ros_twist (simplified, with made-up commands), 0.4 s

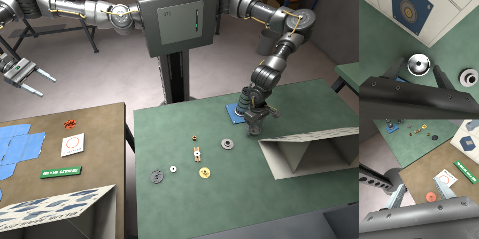R 261 -640 285, 35 61 -71, 87 -50 0, 76. L 601 217 31, 25 6 -97, 22 -97 0, 76. Base. Camera 961 -241 790, -57 13 -81, 29 95 -5

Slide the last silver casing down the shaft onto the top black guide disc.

right_twist: {linear: {x: 0.000, y: 0.000, z: 0.000}, angular: {x: 0.00, y: 0.00, z: 0.00}}
right_gripper: {position: 0.076}
left_twist: {linear: {x: 0.006, y: 0.002, z: -0.025}, angular: {x: 0.00, y: 0.00, z: 0.00}}
left_gripper: {position: 0.076}
cmd_vel: {linear: {x: 0.000, y: 0.000}, angular: {z: 0.000}}
